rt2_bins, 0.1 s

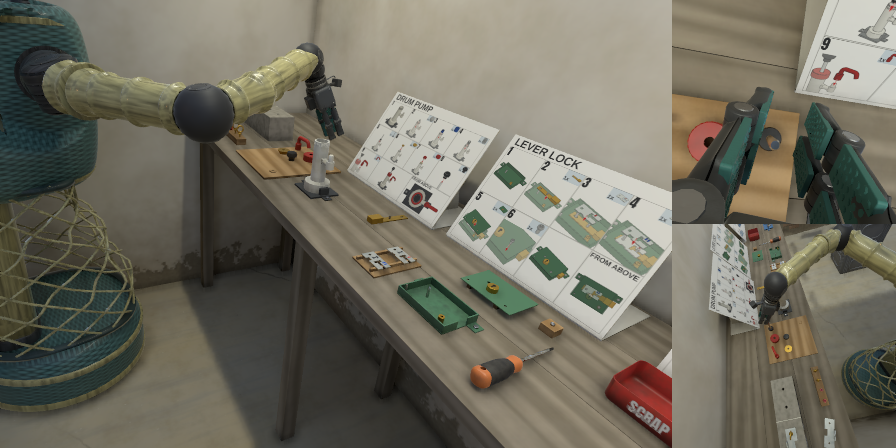R 747 -529 985, 44 -14 -89, -29 -96 0, 30. Camera -170 -1532 1348, 63 63 -45, 75 -65 13

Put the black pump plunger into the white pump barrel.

0 129 128 126 128 128 128 187
